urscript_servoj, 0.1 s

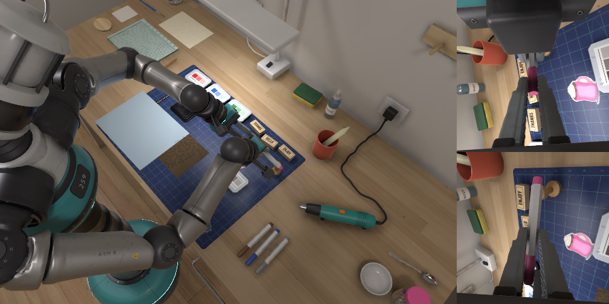R joints 54 -9 -65 66 -142 62 115, 484 230 125, 37 49 -79, -66 -46 -59, 14. L joints 9 58 -20 125 -148 68 -19, 444 259 149, 67 -3 -74, -66 -48 -58, 12. Torso joints 247. Camera 406 -288 975, -3 52 -86, 100 5 0
servoj([0.9511, -0.1514, -1.1273, 1.1469, -2.4710, 1.0767, 2.0037]) # right
rq_move(210) # right
servoj([0.1565, 1.0060, -0.3470, 2.1824, -2.5754, 1.1795, -0.3296]) # left
rq_move(215) # left
set_torso([0.247])

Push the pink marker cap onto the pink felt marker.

servoj([0.9491, -0.1542, -1.1242, 1.1642, -2.4507, 1.0730, 2.0016]) # right
rq_move(255) # right
servoj([0.1608, 0.9972, -0.3553, 2.1675, -2.5704, 1.1556, -0.3414]) # left
rq_move(255) # left
